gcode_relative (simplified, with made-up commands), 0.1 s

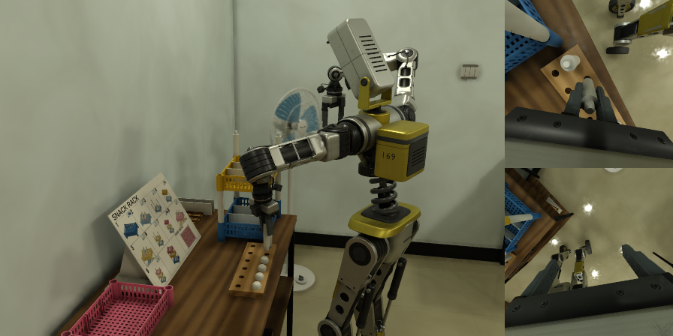R 377 -278 388, 0 0 -100, 0 -100 0, 110. L 271 283 116, -3 -15 -99, -98 22 0, 22. Base. Camera -735 1477 867, 63 -71 -32, -74 -67 -1

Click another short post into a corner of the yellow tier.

T2 G91 G1 X1.7 Y0.6 Z22.4 A0.0 B0.1 C0.9 S0.0
